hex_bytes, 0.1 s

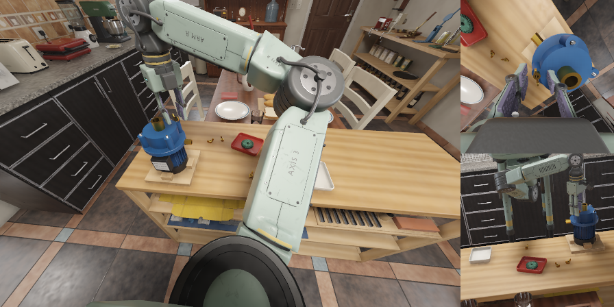R -176 273 422, 0 100 0, -77 0 -64, 36. Base. Head 5 47. Camera 490, 0 73 68, 100 0 0

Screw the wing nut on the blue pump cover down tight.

7EA7F1806800800800B27800800800800800
